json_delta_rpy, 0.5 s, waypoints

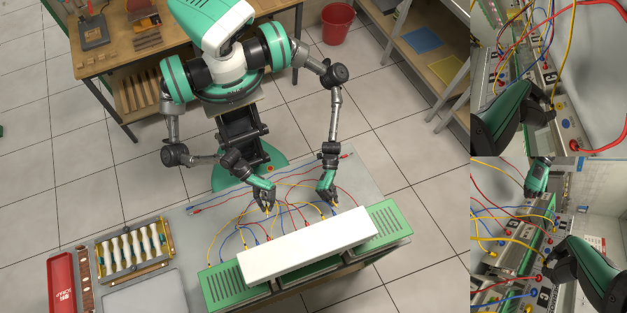R 587 -56 270, 79 -22 -58, 26 96 0, 0, tips 15 36 124, 16 57 125, 7 45 62, -10 43 56, -22 42 51. L 606 220 86, 82 21 -53, -25 97 -1, 0, tips 16 -36 124, 18 -57 126, 6 -45 63, -10 -43 56, -22 -42 51. Base. Camera 927 -148 1370, -46 4 -88, 33 94 -12

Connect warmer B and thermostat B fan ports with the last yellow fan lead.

{"right": {"position": {"x": 54.0, "y": 23.8, "z": -8.0}, "rotation": {"roll": 0.5, "pitch": 0.3, "yaw": 12.2}, "thumb": {"thumb_x": 1.9, "thumb_y": 16.8, "thumb_z": -6.0}, "index": {"index_x": 3.0, "index_y": -15.9, "index_z": -6.2}, "middle": {"middle_x": -0.1, "middle_y": -0.2, "middle_z": 0.1}, "ring": {"ring_x": -0.5, "ring_y": 0.4, "ring_z": -0.5}, "little": {"little_x": 0.4, "little_y": 0.0, "little_z": -0.1}}, "left": {"position": {"x": 27.4, "y": -2.9, "z": -12.4}, "rotation": {"roll": 0.3, "pitch": 0.3, "yaw": -11.1}, "thumb": {"thumb_x": 0.0, "thumb_y": -15.0, "thumb_z": -5.0}, "index": {"index_x": 1.0, "index_y": 15.5, "index_z": -6.0}, "middle": {"middle_x": -0.1, "middle_y": 0.0, "middle_z": 0.3}, "ring": {"ring_x": 0.0, "ring_y": 0.2, "ring_z": -0.7}, "little": {"little_x": 0.2, "little_y": 0.0, "little_z": -0.5}}, "base": {"forward": -0.1, "left": 0.0, "turn_left": 0.0}}
